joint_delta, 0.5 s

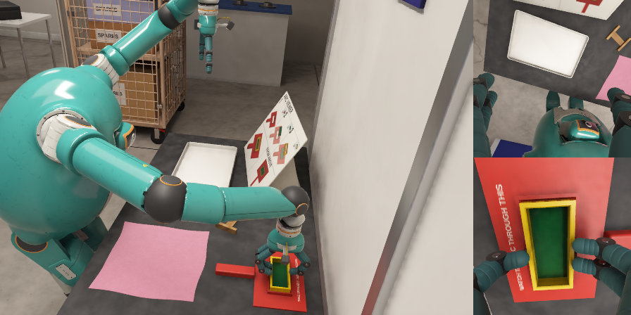R joints 86 70 -73 68 -86 78 31, 575 -407 21, -2 1 -100, -97 24 2, 44, tips 0 -32 129, 12 28 131, -12 28 131. L joints 136 60 -66 89 -58 115 -20, 420 125 424, 0 0 -100, 0 -100 0, 126, tips 0 75 145, 12 -74 147, -12 -74 147. Torso joints 430. Base. Camera 304 -1091 773, 17 85 -50, 99 -15 6

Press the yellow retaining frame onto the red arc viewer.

R489488497486497487494486t500508497i500493498m500493498 L502496499493498502497500 T499 B500500500
